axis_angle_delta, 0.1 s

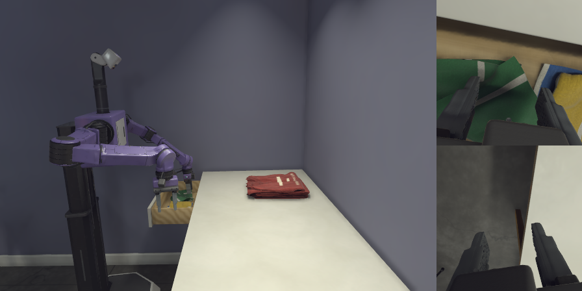R 376 -463 984, 0 0 -100, 99 12 0, 51. L 472 325 754, 6 -1 -100, -14 -99 0, 66. Base. Camera 464 -1547 1456, 11 97 -21, 99 -12 -3

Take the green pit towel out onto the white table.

right position: 0.0 0.0 0.0
left position: 0.1 0.0 -0.2; rotation: 0.42 -0.91 -0.02 0.4
base: 0.0 0.0 0.0
